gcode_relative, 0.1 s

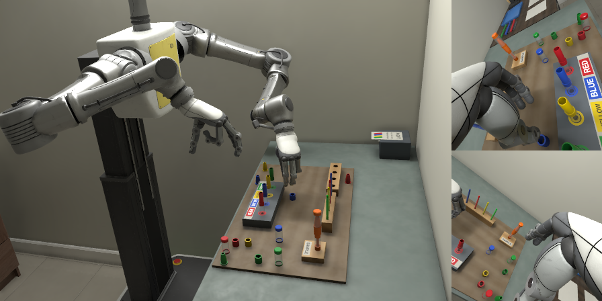R 408 -387 325, 0 0 -100, 100 0 0, 104, tips 9 -10 133, 26 112 135, 7 113 135, -11 43 71. L 547 -129 104, 0 -1 -100, -42 91 -1, 38, tips 14 -23 134, 26 -77 135, 7 -78 135, -11 -44 71. Camera 770 -1354 793, -30 86 -42, 95 28 -10

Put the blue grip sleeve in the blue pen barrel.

T2 G91 G1 X3.8 Y6.9 Z-11.7 A-0.1 B-0.1 C-4.0 S38.1
